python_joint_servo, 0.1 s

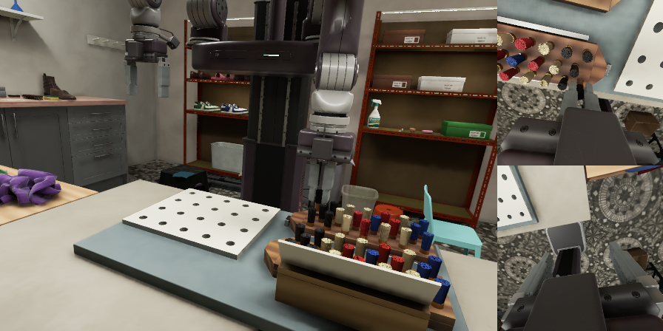R joints 3 23 22 130 0 5 -3, 318 -201 248, 0 0 -100, 0 -100 0, 94. L joints 16 45 49 82 0 4 -15, 374 276 82, 0 0 -100, 1 -100 0, 13. Torso joints 901. Base. Camera 915 362 270, -88 -39 -25, -42 91 6
right.servo_j([0.048, 0.404, 0.377, 2.276, -0.004, 0.085, -0.045])
right.gripper.move(0.094)
left.servo_j([0.271, 0.780, 0.848, 1.439, -0.005, 0.070, -0.255])
left.gripper.move(0.013)
torso.move(0.901)
base.move(0.000, 0.000, 0.000)

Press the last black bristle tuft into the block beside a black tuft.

right.servo_j([0.048, 0.404, 0.377, 2.276, -0.005, 0.085, -0.043])
left.servo_j([0.270, 0.781, 0.848, 1.439, -0.005, 0.069, -0.253])
left.gripper.move(0.000)
